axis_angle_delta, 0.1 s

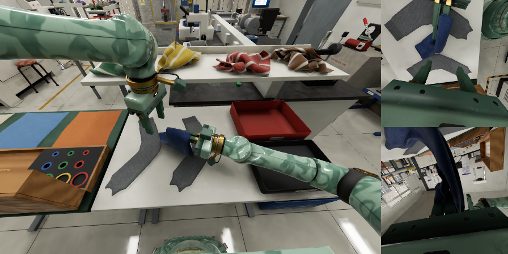R 460 21 152, 37 93 1, -93 37 7, 5. L 454 91 219, 0 0 -100, -93 38 0, 61. Base. Head -3 48. Camera 173 -4 503, 67 -3 -74, -5 -100 0

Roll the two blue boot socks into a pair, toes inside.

right position: -0.1 0.0 0.0; rotation: 0.38 0.93 0.00 30.2; gripper: 0.0
left position: 0.0 0.0 0.0
base: 0.0 0.0 0.0
head: -0.1 0.1
